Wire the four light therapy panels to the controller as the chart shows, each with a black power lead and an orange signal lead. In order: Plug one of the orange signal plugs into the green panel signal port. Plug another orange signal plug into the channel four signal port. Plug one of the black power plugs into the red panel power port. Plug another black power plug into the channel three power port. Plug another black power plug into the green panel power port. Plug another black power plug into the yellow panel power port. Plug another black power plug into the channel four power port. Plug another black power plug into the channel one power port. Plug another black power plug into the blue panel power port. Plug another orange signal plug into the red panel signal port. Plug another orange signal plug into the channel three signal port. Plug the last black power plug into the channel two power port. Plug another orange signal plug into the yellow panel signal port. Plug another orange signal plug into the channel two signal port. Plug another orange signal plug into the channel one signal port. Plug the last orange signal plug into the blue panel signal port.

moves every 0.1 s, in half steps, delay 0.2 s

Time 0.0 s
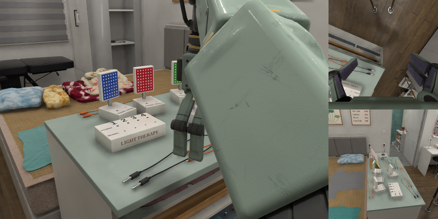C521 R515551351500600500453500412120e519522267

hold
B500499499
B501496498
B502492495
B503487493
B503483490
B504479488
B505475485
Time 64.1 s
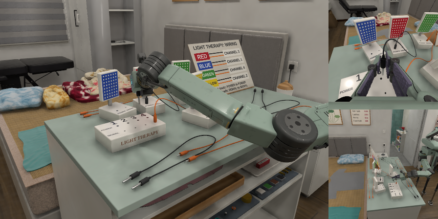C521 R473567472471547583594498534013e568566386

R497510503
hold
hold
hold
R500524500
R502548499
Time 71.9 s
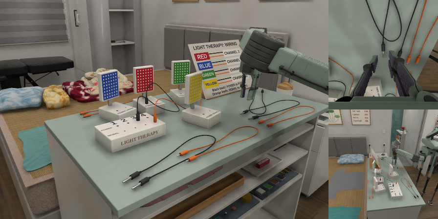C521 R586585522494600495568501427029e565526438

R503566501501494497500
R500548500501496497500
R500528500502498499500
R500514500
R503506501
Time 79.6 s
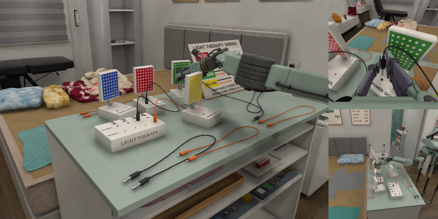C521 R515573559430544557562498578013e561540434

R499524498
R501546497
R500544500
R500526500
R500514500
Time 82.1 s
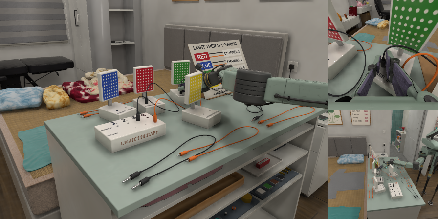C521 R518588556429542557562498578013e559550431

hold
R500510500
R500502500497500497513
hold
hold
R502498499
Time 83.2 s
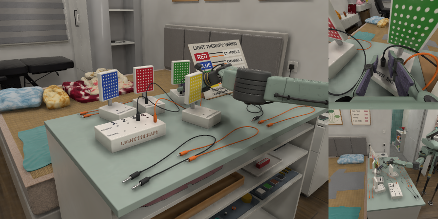C521 R518588555430544557562498578026e559549431

R547466462496496495503
R555456455494490490500
R557450460490482485500
R553448471486476480500e515438526
R555452487484474476500
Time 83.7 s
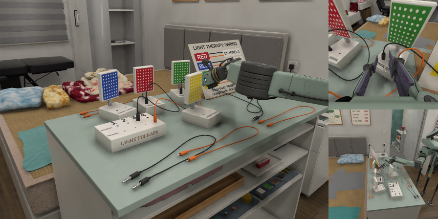C521 R528582548430547554560498580029e560543426

R561454497486472475500
R566460508486472475500
R568466520487472473500
R572472530489472472500
R571478532490472474500
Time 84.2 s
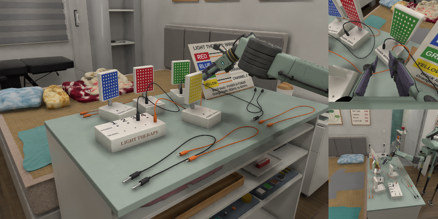C521 R543569545432566531539498592029e564530438

R575482537492472475500
R576488539494472474500
R578492540496472474500
R574494540497472475500
R575498543499470475500
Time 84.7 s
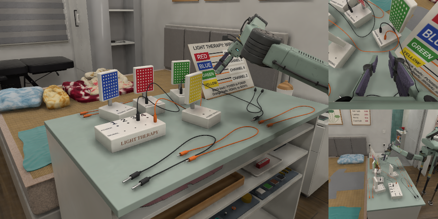C521 R562564554445583510514498599029e573526461

R578500545499470477500
R580502546501470476500
R580504546504470477500
R581508548505470479500e556504555
R583510551505470481500e562498553
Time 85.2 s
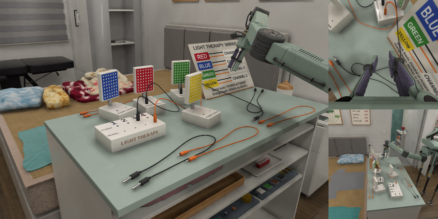C521 R583563565465594496486499599029e586528482

R583510551507470480500
R584512555507468480500
R582518556508468482500
R585524557509468486500
R583530558511468485500
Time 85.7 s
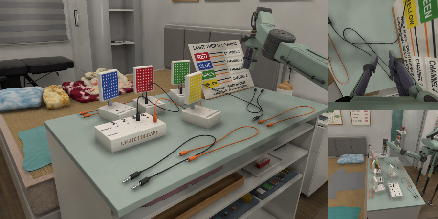C521 R605565579486599493458500591029e602530497

R580536561511466485500
R570552558512466487500
R559564552511468489500
R537562535510474492500
R518548519508482493500
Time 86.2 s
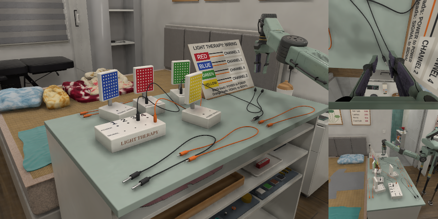C521 R626575595500600500432500574029e619536507

R503526507505490496500
R498508501
hold
hold
hold
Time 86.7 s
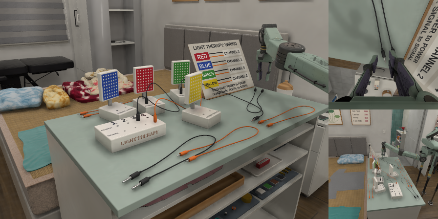C521 R631585600505600505422500563029e619541509

hold
R503528501500488500500
R505558502499476503500
R505572502499472503500
R503566501498472501500
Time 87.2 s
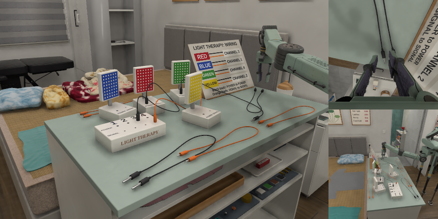C521 R631589600504600506419500558029e618542508

R500546500498482501500
R502530499
R502516499
R498508501
hold
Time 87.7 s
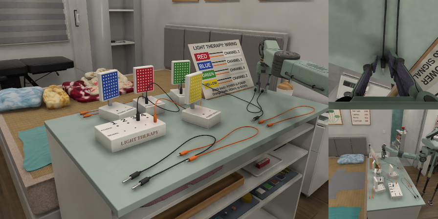C521 R632602600502600505411500545029e616549509

R500502500
hold
R500502500500500500471
hold
hold
hold
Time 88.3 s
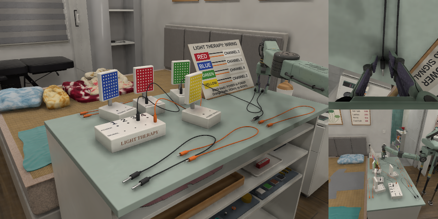C521 R632602600502600505411500545028e615550509

hold
hold
hold
hold
hold
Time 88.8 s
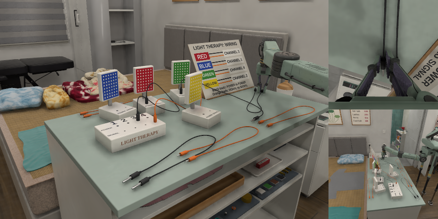C521 R632603600502600505411500545013e615550509

hold
R501478497
R500452494500502500500
R495430483496514501500
R491420471491526506500
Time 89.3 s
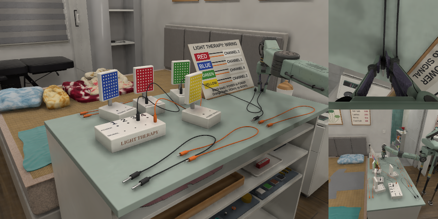C521 R632600600502600505411500545012e615549508

R484424459488534509500
R479434448488536509500
R472446440488536509500
R468452435489536511500
R462460431487536511500e450462460
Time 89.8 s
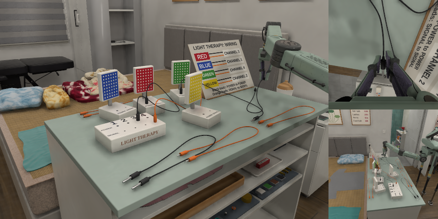C521 R629581590496600498425499567012e613539506

R459466428487536511500e447460452
R454472426490536513500
R450476427491536514500
R446480424491536514500
R445482425493536514500
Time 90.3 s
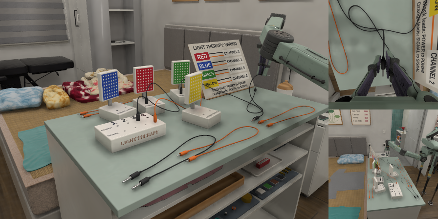C521 R618571571483598493452498587012e598529494

R443486426493534516500
R438488425494536517500
R436490426496534517500
R436490426496534517500
R434492425497534519500
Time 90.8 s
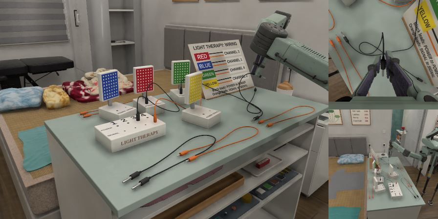C521 R603567551467594496483498599012e584523476

R433494428499534520500
R428496427501534519500e456500395
R426498426503534518500e454520389
R423500425504532520500e457530381
R424500427504532520500
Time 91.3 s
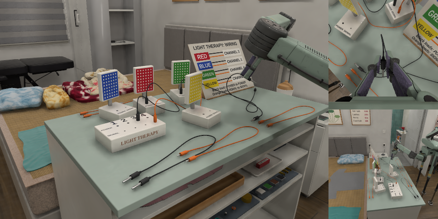C521 R585565531452587509515498599012e572519451

R419500426506532521500
R418500429508532520500
R414504429510530520500
R412506429512530519500
R412508434512530519500
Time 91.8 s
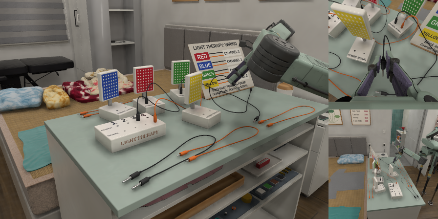C521 R564565512442576530544498590012e564527415

R409510437514530520500
R407516444516530519500
R411522454516528518500
R432526475512522515500
R455528494510516509500
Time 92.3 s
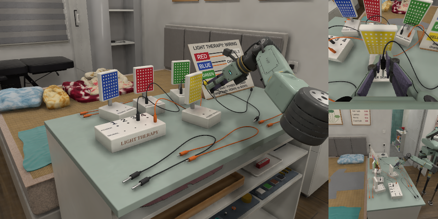C521 R540568495442560555567498574012e573550376

R479520502506508504500
hold
hold
R501500502
R501504502
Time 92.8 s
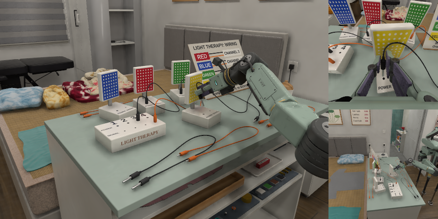C521 R532573493444553564574498567012e579564368

R501524504
R504544505
R502542506
R501526502
R500514500
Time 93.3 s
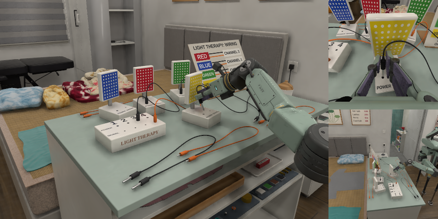C521 R533579494444553564574498567012e579567368

R501510497
R502510499
R504508499
R507502495
R511500489
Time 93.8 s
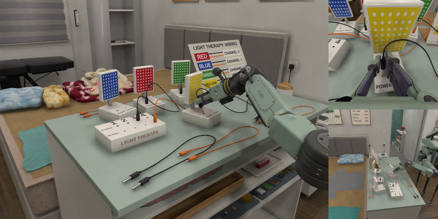C521 R533583494444553563574498567012e580570368

R516500485
R515502483
R513506484e510486487
R512508487e509488486
R509508490e506496493
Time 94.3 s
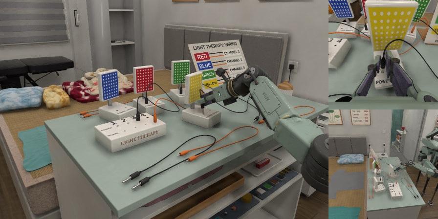C521 R535582491444552564574498567013e582571365

R506508493
R504512494
R503516497
R500520500
R500520500
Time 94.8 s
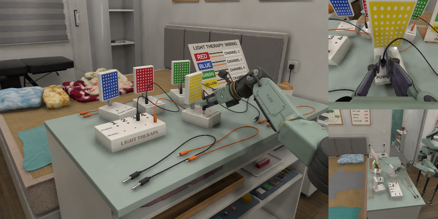C521 R537583489444552564574498567013e584571363

R500518500
R500522500
R500528500
R500534500
R499530503
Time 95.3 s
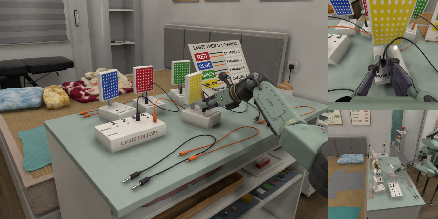C521 R537585489443551565574498567013e585574363

R499518503
R497514503
hold
hold
R499508503
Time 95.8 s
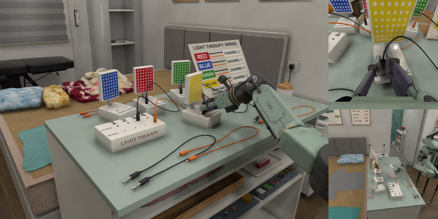C521 R537588489444552564574498567013e586575363

R501502502497500497513
hold
R501500502
hold
R503498497
R513488484
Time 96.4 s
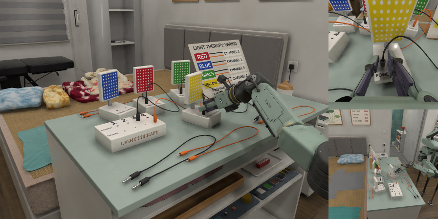C521 R537588490444553564574498567026e585574363

R525474471500502500500
R536460460497506497500e532456462
R542454460491512493503
R538456476485520489503
R531462496480526487503
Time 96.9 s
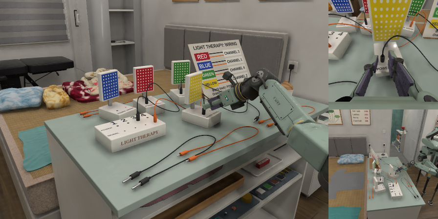C521 R542583484446555564576498565026e589570358

R527468515477530485500
R528472528475530486500
R527476535475530486500
R527480537476530488500
R530484538475530491500
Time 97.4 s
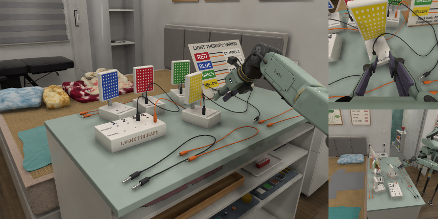C521 R551573484468571562588499547029e587551360

R532488537476530492500
R532490537476530494500
R534492536475530497500
R536494535475532497500
R539496534476532499500
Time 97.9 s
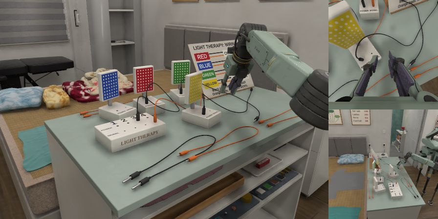C521 R559569494490586550598499521029e575539376

R540498531478532500500
R544500530477534501500
R546504523477532503500
R549506520480532504500
R549510515483534505500
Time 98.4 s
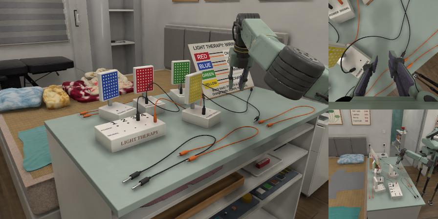C521 R569568503504595530600499491029e568531396

R549514511481534507500
R549520504481534507500
R549524500483536507500
R545530493486536508500
R541536488487536510500
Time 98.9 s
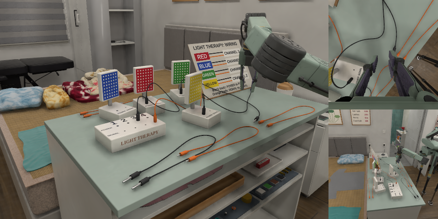C521 R582571506505599511592500461029e566526412

R532542488487536510500
R523544489487536510500
R512540493490528508500
R505528496494520507500
R501514497497510503500
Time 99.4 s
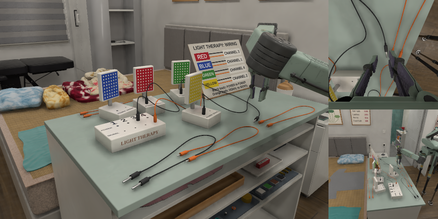C521 R592581504498600497574500433029e564526420

R500504500
hold
hold
R507528506502488499496
R516556513502476499500
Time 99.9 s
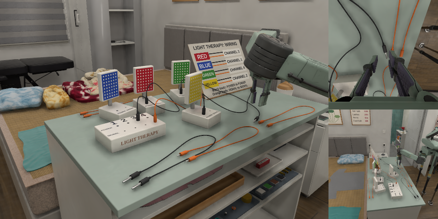C521 R592585504495600495568500427029e564527422

R516568513501472497500
R513564510503474497500
R507548506504484499500
R503528503502494499500
R500516500
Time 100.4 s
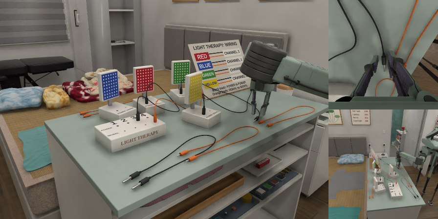C521 R596599506498600496581499442025e563531425

R500508500
hold
R500502500
R500502500500500500475
hold
hold
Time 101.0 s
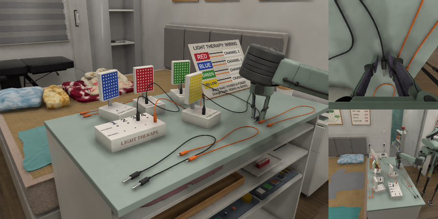C521 R596602506498600496582500443025e562533426

hold
hold
hold
hold
hold
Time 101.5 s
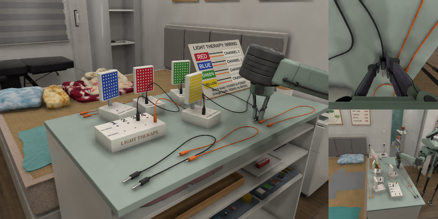C521 R596603506498600496582500443013e562533426

hold
hold
R498476501502498499500
R499450503504496499500
R498422505509492494500
R493404509512488491500
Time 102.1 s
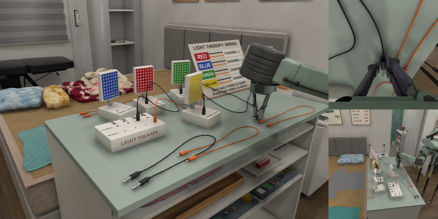C521 R595599507498600497582500443012e562533425

R488396513515482490500
R484394519517480489500
R476396527520478490500
R466398533522478489500
R456408535522478489500
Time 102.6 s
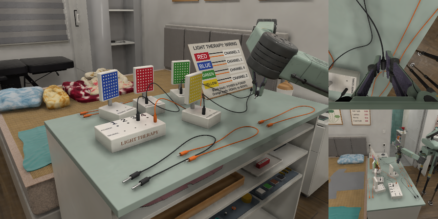C521 R592573510505599511590500455012e565526418

R446414537522480491500
R433420537521478494500
R424430536521478494500
R414440534522478496500
R409448530522478496500
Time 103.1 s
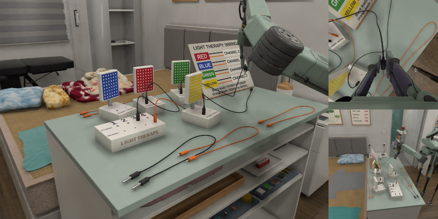C521 R578549519509595531597499474012e566523416

R400454524521476498500
R397462517521478498500
R394470510522478500500
R392478504520476501500
R391484496518476502500
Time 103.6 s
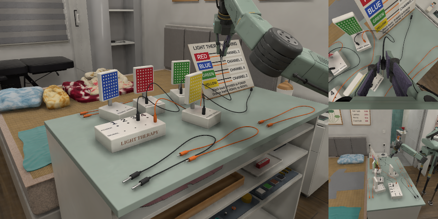C521 R552537525504587550600499494012e566524416

R389488486518476502500
R392496476518476502500
R393502469516478502500
R398508459517478504500
R403514450515476505500
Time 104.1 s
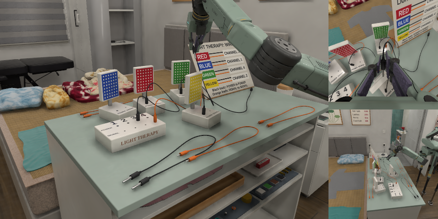C521 R524533522492578563599498515012e565528413

R408520442514476503500
R414526435512476504500
R419534426513476506500
R429540425513476506500
R439546423512476504500
